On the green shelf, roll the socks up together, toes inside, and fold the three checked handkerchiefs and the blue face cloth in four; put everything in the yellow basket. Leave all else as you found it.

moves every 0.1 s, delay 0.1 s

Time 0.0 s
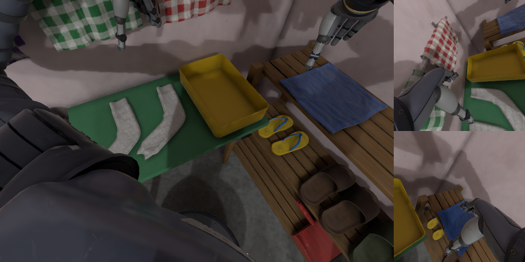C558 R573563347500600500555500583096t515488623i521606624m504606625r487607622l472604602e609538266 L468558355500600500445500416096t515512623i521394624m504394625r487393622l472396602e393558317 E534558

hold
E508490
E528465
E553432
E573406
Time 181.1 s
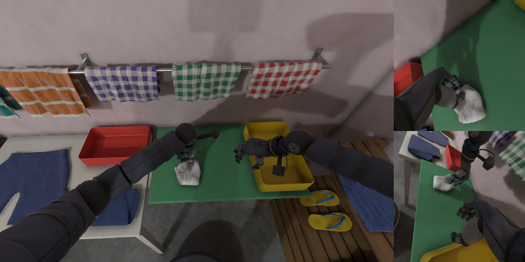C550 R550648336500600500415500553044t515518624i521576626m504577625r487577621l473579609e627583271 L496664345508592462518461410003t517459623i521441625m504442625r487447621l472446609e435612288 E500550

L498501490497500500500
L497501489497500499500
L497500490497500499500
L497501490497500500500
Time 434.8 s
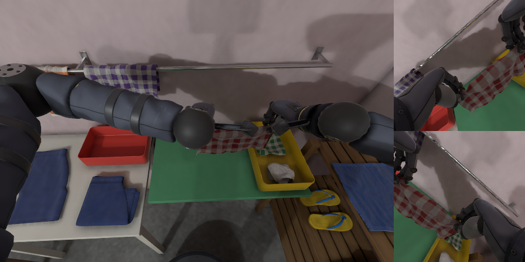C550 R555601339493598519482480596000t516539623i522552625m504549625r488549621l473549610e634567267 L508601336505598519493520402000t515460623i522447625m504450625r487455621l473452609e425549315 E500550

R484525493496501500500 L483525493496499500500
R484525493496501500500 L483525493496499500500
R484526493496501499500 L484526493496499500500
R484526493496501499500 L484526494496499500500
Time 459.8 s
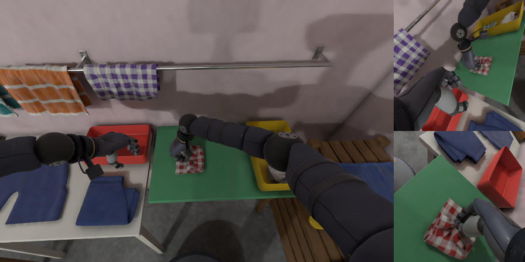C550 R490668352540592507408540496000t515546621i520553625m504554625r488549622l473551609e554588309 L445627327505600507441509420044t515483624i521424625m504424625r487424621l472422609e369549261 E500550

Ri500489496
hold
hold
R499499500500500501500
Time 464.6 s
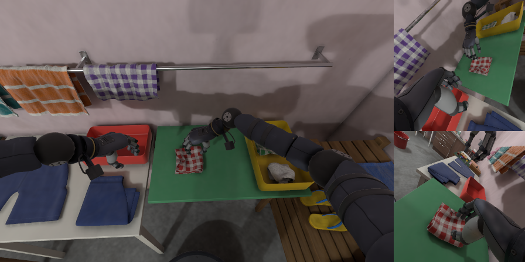C550 R502656354488599499401488494035t515524624i521572625m504574625r488573622l472575610e583595302 L445627327505600507441509420044t515483624i521424625m504424625r487424621l472422609e368549261 E500550

R510523500
R507523500
R504520500e494504499
R501514500i500501500
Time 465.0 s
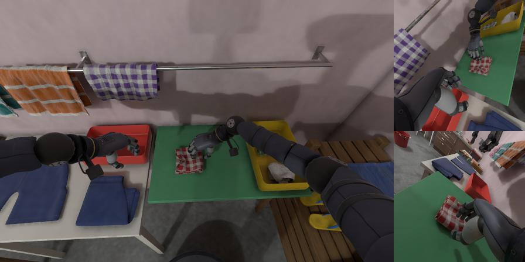C550 R506667354488599499401488494034t515522624i521571625m504572625r488573622l472575610e582599299 L445627327505600507441509420044t515483624i521424625m504424625r487424621l472422609e368550261 E500550

R501507501t500499500
hold
hold
hold
R500502499500500499500
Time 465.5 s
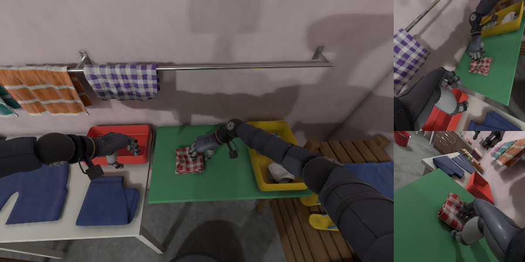C550 R506669354488599499401488494036t515521624i521572625m504572625r488573622l472575610e580599299 L445627327505600507441509420044t515483624i521424625m504424625r487424621l472422609e368550261 E500550

R500504499500500498500
R499504499501500498500
hold
hold
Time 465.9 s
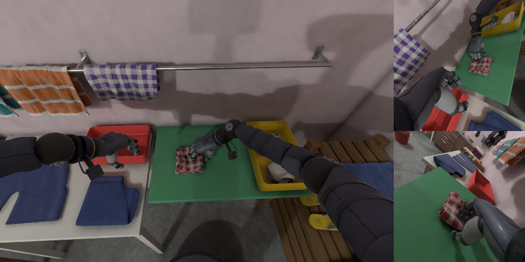C550 R506671354490600500401490494036t515521624i521572625m504572625r488573622l472575610e580599300 L445627327505600507441509420044t515483624i521424625m504424625r487424621l472422609e368550261 E500550

R500502500
Rt500501500
hold
hold
R500502500
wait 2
Rt500502500r500494500l500494500
R499503500499500502500t500509499i500496500m500498500
R499503500499500503500t501514497i499494499m500496499
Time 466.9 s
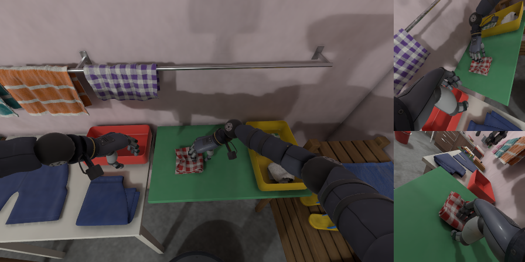C550 R506671354490600500401490494036t515521624i521572625m504572625r488570622l472572610e579599300 L445627327505600507441509420044t515483624i521424625m504424625r487424621l472422609e368550261 E500550

R498503499499499503500t501520495i499491498m500495498r500498500
R498502499499499503500t501513497m500495499r500497500l501497500
R498500500500500503500t501510497i500493498m500495499r500497500
R498500500500501504500t500506499m500496500r500497500l500497500
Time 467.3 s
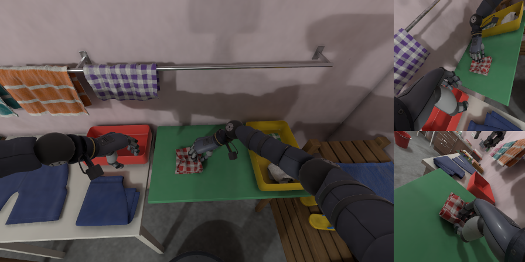C550 R505672353486599498401486494011t516539620i520564623m504566624r488566622l472568610e578600299 L445627327505600507441509420044t515483624i521424625m504424625r487424621l472422609e368550261 E500550

R498501500500500504500t500506499i500495500m500496500r500497500l500497500
R498502500500500504500t500504499i500496500m500497500r500497500l500497500
R498503500500500505500t500505499i500495500m500497500r500497500l500496500
R498504499500500505500t500506498i500494499m500496500r500496500l500496500
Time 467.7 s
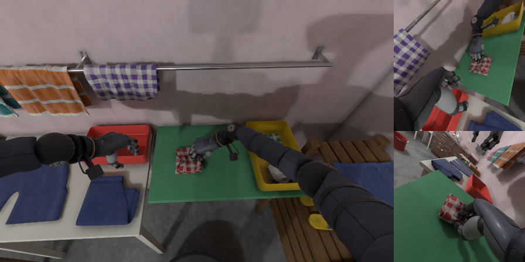C550 R504672354480598499402480494003t516543620i521560624m504562624r488562622l472564610e577602298 L445627327505600507441509420044t515483624i521424625m504424625r487424621l472422609e368550261 E500550

R498504499500500505500
R498503499499500505500t501507497i500493498m500496499r500497500l500497500
R499503499499500504500
R499503500500500503500i500493498r500498500
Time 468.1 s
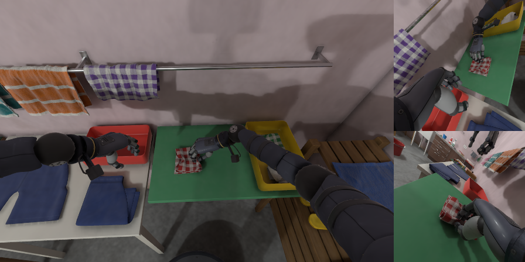C550 R503672354472596498404472494002t516543620i521560624m504560624r488558622l472560610e576604297 L445627327505600507441509420044t515483624i521424625m504424625r487424621l472422609e368550261 E500550

R499503500500500502500t500508498
hold
R499503499500500501500i499492497m500496499l500499500
Rt500508497r500499500
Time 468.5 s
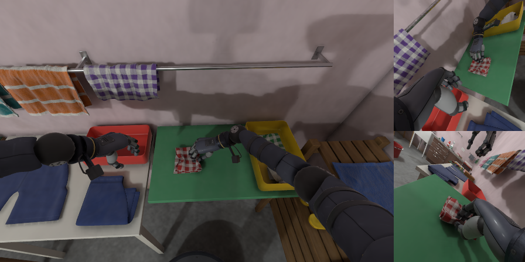C550 R503672354469595498405469495001t517544621i521560625m504560624r488557622l472559610e576605296 L445627327505600507441509420044t515483624i521424625m504424625r487424621l472422609e368550261 E500550

R500503500i499491498l500499500
hold
Rt500508497l500499500
R500503500t500509497i500490497m500495499r500498500
Rl500499500
Rt501510496l500499500
Rt501511496i500490496m501495498r500499499l500498500
hold
R500501499r500499500
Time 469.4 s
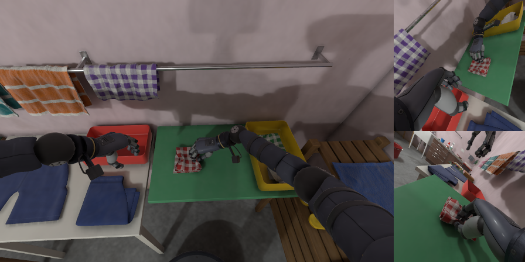C550 R502672354468595498405468494000t517543622i521559625m504558625r488554622l472556610e576605296 L445627327505600507441509420044t515483624i521424625m504424625r487424621l472422609e368550261 E500550

R500497499
R499490499
R498482500500500499500
R499478500m500495498
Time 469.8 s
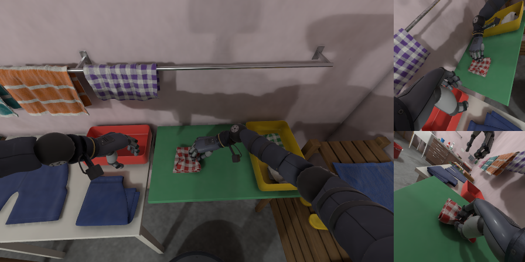C550 R502669353469595498405469495000t517544622i521559625m504558625r488554622l472555610e577605295 L445627327505600507441509420044t515483624i521424625m504424625r487424621l472422609e368550261 E500550

R500476500
R501475500500501500500
R503473500499504500500
R505471500499506500500e522489499
